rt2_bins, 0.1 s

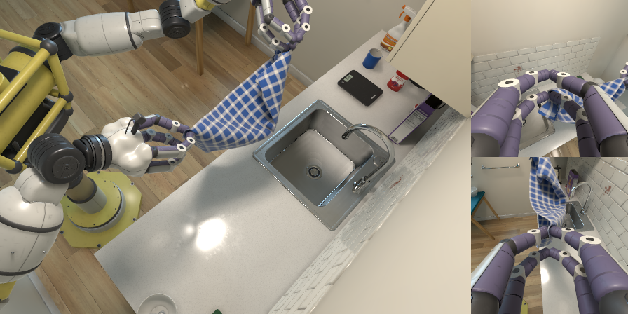R 739 -15 1400, 51 66 -55, 80 -60 0, 0, tips 30 -12 235, 29 12 236, -29 9 235, -29 -9 235. L 963 346 1544, 56 -74 -37, -80 -60 0, 0, tips 29 8 234, 29 -10 235, -29 -13 232, -29 11 232. Camera 961 -421 2160, -6 47 -88, 96 28 8

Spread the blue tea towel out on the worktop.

0 124 126 138 125 131 130 255 128 128 128 128 128 128 128 128 128 128 128 128 127 133 116 128 127 125 255 128 128 128 128 128 128 128 128 128 128 128 128
